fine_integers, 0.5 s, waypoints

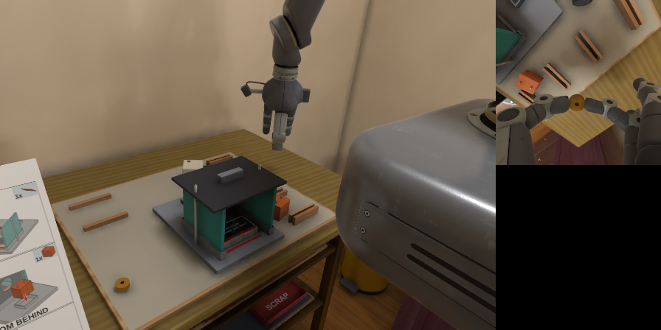R 623 -227 147, 3 -3 -100, 75 -66 4, 19, tips 0 -25 157, 30 96 176, 0 18 159, -30 98 175. Base. Camera 19 363 504, 69 -57 -45, -61 -79 7
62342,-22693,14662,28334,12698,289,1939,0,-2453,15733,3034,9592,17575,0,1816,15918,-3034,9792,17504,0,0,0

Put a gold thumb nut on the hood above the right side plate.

56198,-13833,19440,21671,22359,338,478,0,-2017,15554,3034,9409,17636,0,1160,15645,-3034,9546,17629,-18,0,-2
